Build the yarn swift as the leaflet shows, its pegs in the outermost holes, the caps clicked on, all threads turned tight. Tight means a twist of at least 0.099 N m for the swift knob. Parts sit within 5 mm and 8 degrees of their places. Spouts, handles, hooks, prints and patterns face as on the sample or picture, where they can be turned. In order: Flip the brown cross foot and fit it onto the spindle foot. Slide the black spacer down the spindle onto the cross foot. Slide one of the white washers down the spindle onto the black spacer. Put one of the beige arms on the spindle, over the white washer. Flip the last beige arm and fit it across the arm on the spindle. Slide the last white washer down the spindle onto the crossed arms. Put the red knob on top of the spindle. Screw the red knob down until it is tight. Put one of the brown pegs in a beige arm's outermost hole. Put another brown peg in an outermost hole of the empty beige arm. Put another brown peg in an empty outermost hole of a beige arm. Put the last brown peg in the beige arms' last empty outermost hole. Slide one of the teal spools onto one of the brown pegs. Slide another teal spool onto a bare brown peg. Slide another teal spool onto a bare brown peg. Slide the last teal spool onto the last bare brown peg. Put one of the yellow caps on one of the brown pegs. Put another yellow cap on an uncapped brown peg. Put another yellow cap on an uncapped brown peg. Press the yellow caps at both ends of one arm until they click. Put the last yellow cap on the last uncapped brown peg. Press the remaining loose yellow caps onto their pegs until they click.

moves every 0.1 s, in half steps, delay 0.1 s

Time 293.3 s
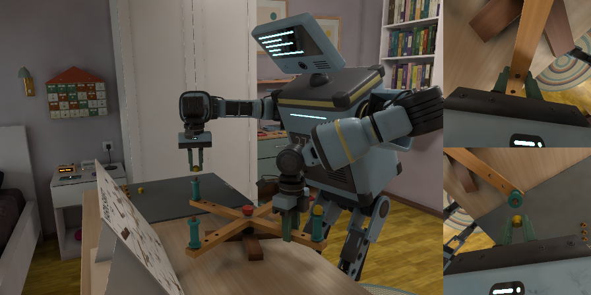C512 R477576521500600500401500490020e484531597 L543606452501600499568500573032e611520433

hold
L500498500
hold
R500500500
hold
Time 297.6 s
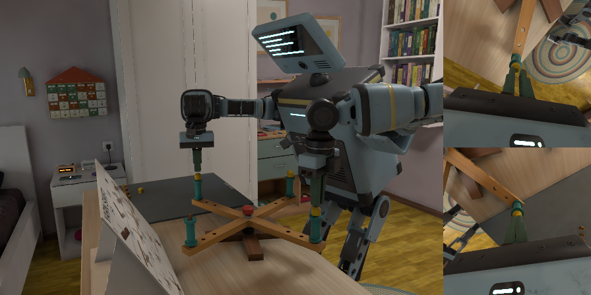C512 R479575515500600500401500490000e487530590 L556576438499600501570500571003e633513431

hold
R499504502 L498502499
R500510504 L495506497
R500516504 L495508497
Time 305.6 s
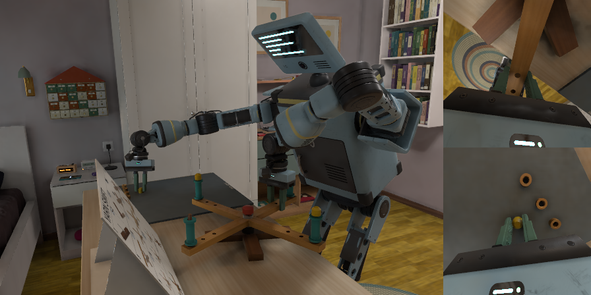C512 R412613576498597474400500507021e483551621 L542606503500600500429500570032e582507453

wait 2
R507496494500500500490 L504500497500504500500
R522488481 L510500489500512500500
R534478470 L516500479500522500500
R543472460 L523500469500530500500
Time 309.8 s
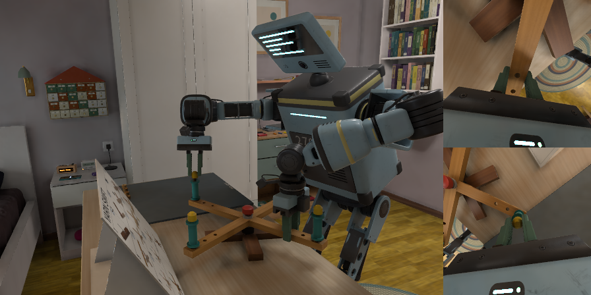C512 R476578511498597474400500507021e484535602 L544606453500600500566500575032e612522432

R500510500
hold
hold
hold
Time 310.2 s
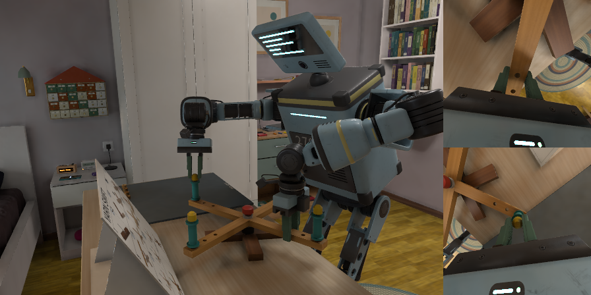C512 R476580511498597474400500507021e484536602 L544606453500600499566500575032e612522432

hold
R500502500500500500513 L498500499502500501514
hold
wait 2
R500492500503500499500 L502486501e504486502
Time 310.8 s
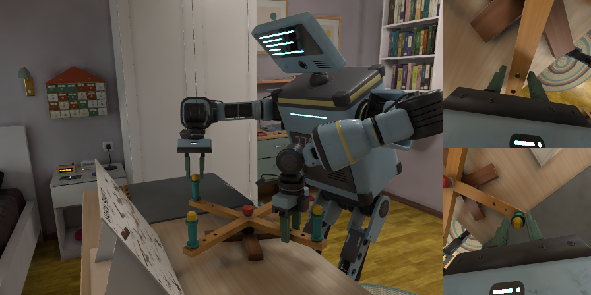C512 R476580511498597474400500507034e483536602 L543606453500600500566500575046e612522432

R499480502510500498500 L502460501
R501474503519500498500 L500428500
R502482505529500498500 L503408499
R500484504531500499500 L504394497
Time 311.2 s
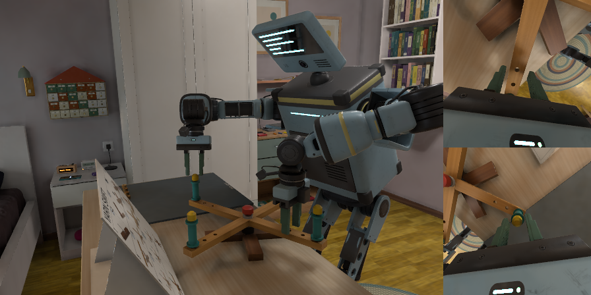C512 R476577512499598481400501507034e485533598 L543598453500600500566500575046e614518432

R499490502525500498500 L508394493e525456507
R500496500516500499500 L526420477
L553462452
L565494442502500501500
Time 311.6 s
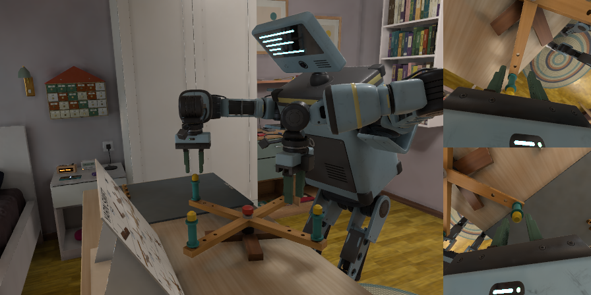C512 R476575512501600500400501507034e488530588 L546577450499600500566500575046e621510433

L553506452
L531504470
L512502488
hold
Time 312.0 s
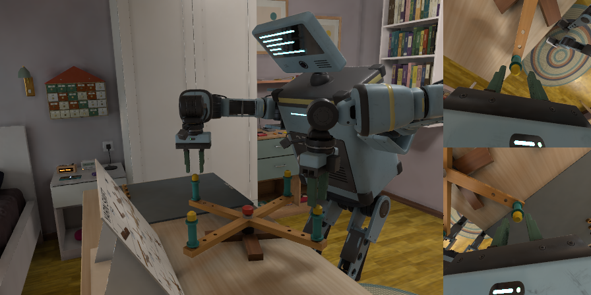C512 R476575512500600500400500507034e488529588 L557577440499600501566500575046e634514431

hold
hold
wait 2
R499500502500500500466 L500500500500500500460
L500500500500500500460
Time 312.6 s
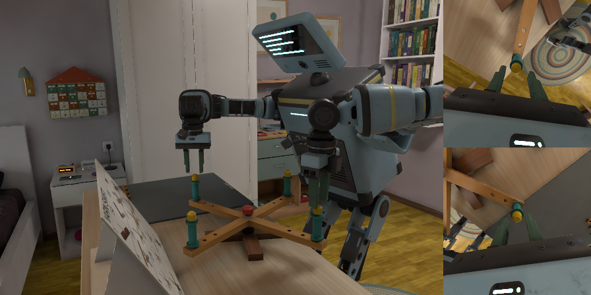C512 R476575512500600500400500507034e488529588 L557577440499600501566500575046e634514431

L500500500500500500460
L500500500500500500471
hold
hold
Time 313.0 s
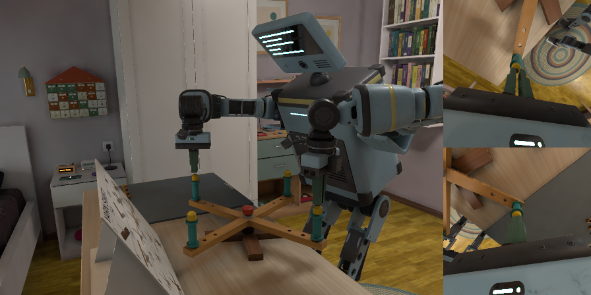C512 R476575512500600500400500507000e488529588 L557577440499600501566500575000e634514431

hold
R501506503 L498502499
R502510505 L497504496
R502514505 L497508496
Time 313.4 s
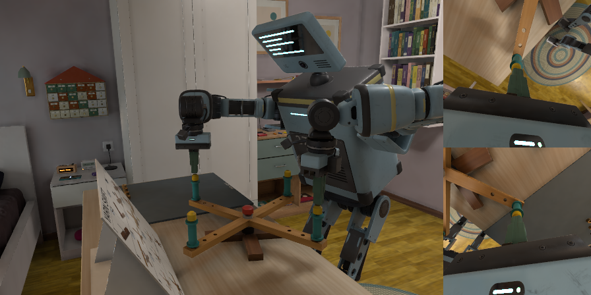C512 R476576513500600500400500507000e488530588 L557577440499600501566500575000e634514431

R502514501 L498510499
R500514500 L500510500
R500516500 L500512500
R500520500 L500516500
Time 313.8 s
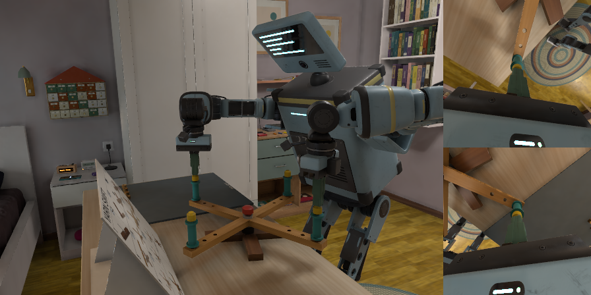C512 R477577513500600500400500507000e487531589 L557578440499600500566500575000e634515431

R498524499 L499520497
R498524499 L499520497
hold
hold
R498532499 L499526497
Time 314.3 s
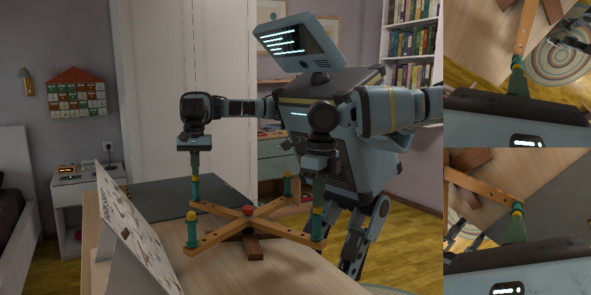C512 R477577513500600499400500507000e487531589 L557578440499600500566501575000e634515431

R498538499 L501532498e498504499
R498546499 L501538498
R496552498 L499542497
L500544496
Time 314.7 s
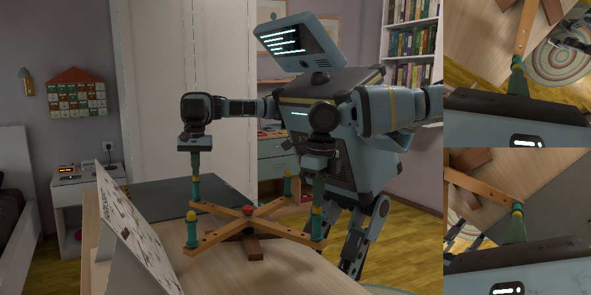C512 R477578513499600498400499507000e487531589 L557578440498600500566502575000e634514431

R496548498 L500542496
R496536498 L500532496
R496524498 L500520496
R495516496 L501514498502498496500
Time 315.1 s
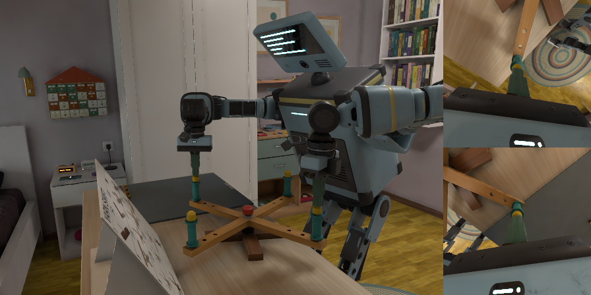C512 R477578513499600499400499507000e487531589 L557578440498600500566501575000e634514431

R494510493503498499500 L504510502
R494510493503496499500 L506508505503496499500
R494510495501496498500 L505508504
L504508502500498500500
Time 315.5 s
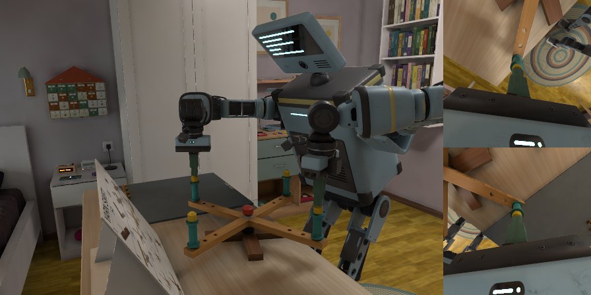C512 R476578512500600500400500505000e488531588 L558578440499600501564500577000e634515431

R498508499500498500500
R498498499 L500500500
R498490499 L498490499
R501488498 L498488499
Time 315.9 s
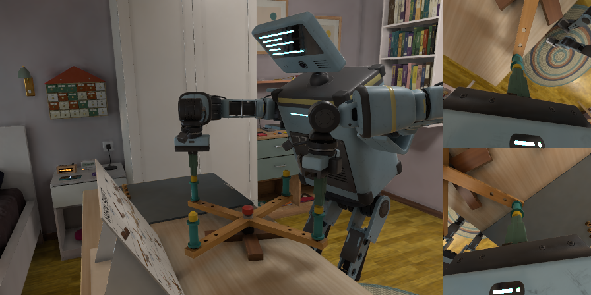C512 R475577512500600500400500504000e488531588 L558578441499600500564500577000e635515431

hold
R500502500
hold
hold
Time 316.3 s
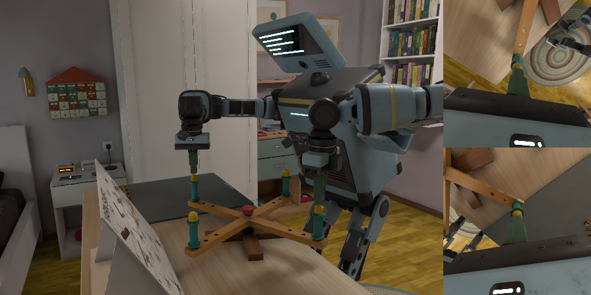C512 R475576512500600500400500504000e488530587 L558576441499600500564500577000e635514431

hold
L500504500
R500504500
hold
hold
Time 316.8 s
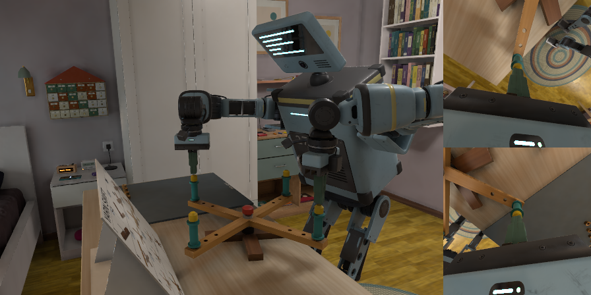C512 R475576512500600500400500504000e488530587 L558576441499600500564500577000e635514431

hold
R507486519500500500540 L514488513501500498540
R514470537500500500540 L528470526501500498540
R519450555500502500540 L540452543500500500540
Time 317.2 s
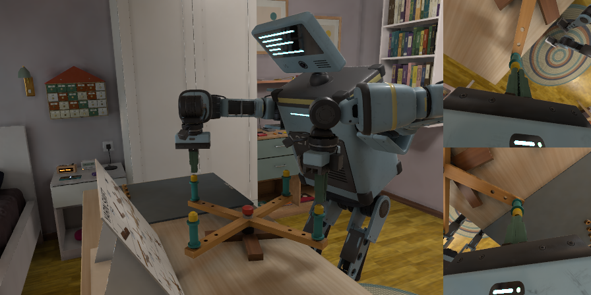C512 R476574514500600500400500504006e487530589 L560575442500600501564499577009e636514431

R522442566500502500540 L551444552500500500540
R524438573500500500540 L554440554500500500540
R524438573501500498538e494452570 L554440554500500500535e536504503
R524438571e500444566 L552442553e525508503
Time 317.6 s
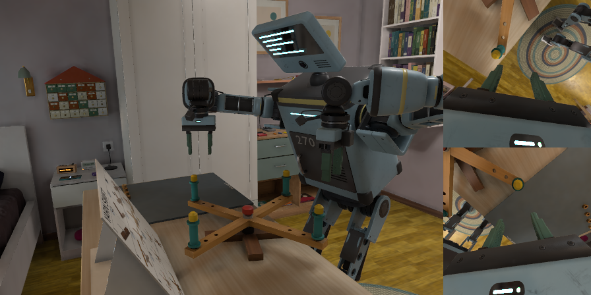C512 R481561528500600499400500505063e484525602 L570562453499600500564500577067e644512432

R524442566e505444564 L550446550
R518454552e508460550 L541456541e514498504
R512468536 L527468528e504506500
R505488518 L514488513
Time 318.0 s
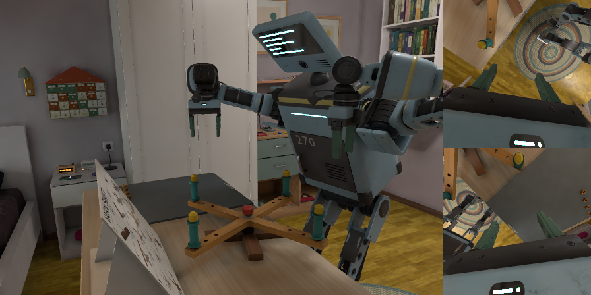C512 R485550541500600499400500505080e485513615 L580552463499600500564500577080e650513433

hold
R500502500
hold
hold
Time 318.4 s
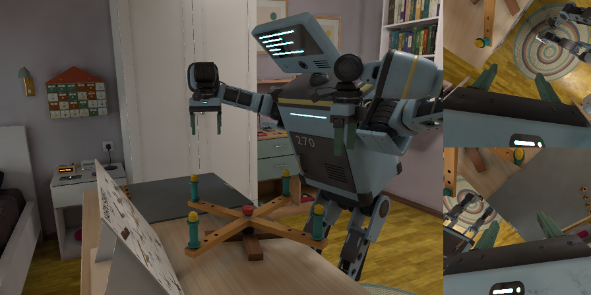C512 R486549543500600500400500505080e485513617 L581550464499600501564500577080e650514433

hold
L500498500
hold
hold
hold
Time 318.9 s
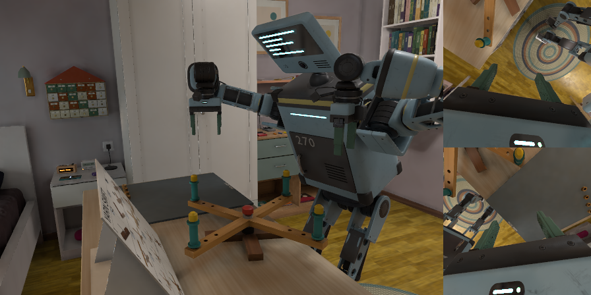C512 R486549543500600500400500505080e485513617 L581550464499600501564500577080e650514433

hold
hold
hold
hold
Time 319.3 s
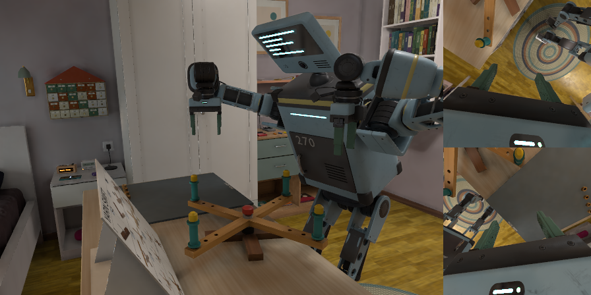C512 R486549543500600500400500505080e485513617 L581550464499600501564500577080e650514433

hold
hold
hold
hold
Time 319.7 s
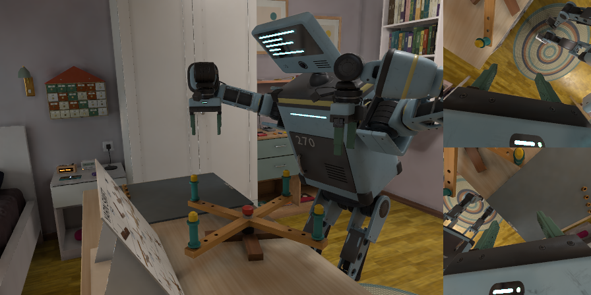C512 R486549543500600500400500505080e485513617 L581550464499600501564500577080e650514433

done
